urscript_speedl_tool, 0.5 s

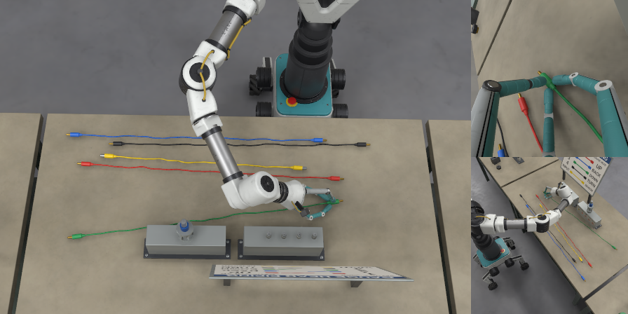R 312 1689 659, 76 64 12, -63 77 -9, 11, tips 0 -12 200, 12 5 199, -11 5 200. Base. Camera 1703, 2 90 43, 100 -2 0

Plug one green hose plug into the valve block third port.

speedl(in_tool([-0.001, 0.000, 0.000, 0.00, 0.00, 0.00]), a=5)
rq_move(255)
set_thumb([0.000, 0.018, -0.008])
set_index([-0.025, -0.014, -0.010])
set_middle([0.027, -0.016, -0.011])
set_base([0.000, 0.000, 0.000])
